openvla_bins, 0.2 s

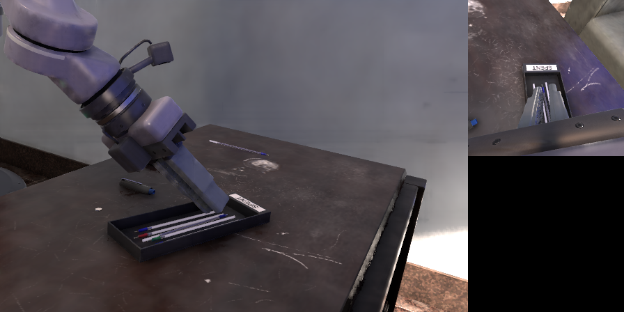R -29 55 578, 61 68 40, 64 -13 -76, 12. Camera 259, 11 -95 -30

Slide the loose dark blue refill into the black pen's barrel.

128 128 128 128 128 128 29
